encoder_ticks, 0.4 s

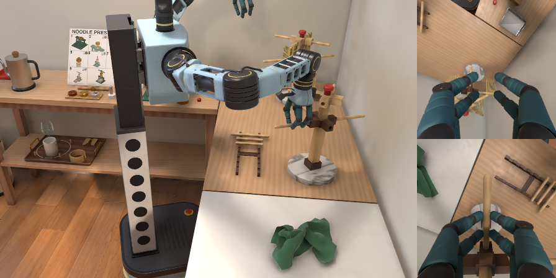R joints 118 71 -114 108 -80 91 118, 434 -334 227, -4 0 -100, -13 99 0, 7, tips 19 -11 131, 19 12 131, -19 11 131, -19 -13 131. L joints 121 62 -84 97 -80 113 134, 456 327 432, 20 5 -98, -13 99 2, 26, tips 18 21 131, 19 -21 131, -19 -21 131, -19 21 131. Torso joints 677. Base. Camera -140 -1406 897, 21 82 -53, 97 -24 0
3387,2851,747,3276,1139,3083,3390,7,19,-11,131,19,12,131,-19,11,131,-19,-13,131,3425,2758,1088,3152,1139,3332,3568,26,18,21,131,19,-21,131,-19,-21,131,-19,21,131,677,0,0,2048

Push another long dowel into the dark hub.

3386,2847,748,3272,1139,3081,3391,0,19,-5,129,19,3,128,-19,3,128,-19,-6,128,3424,2757,1087,3150,1138,3331,3567,27,18,22,131,19,-22,131,-19,-21,131,-19,21,131,677,0,0,2048
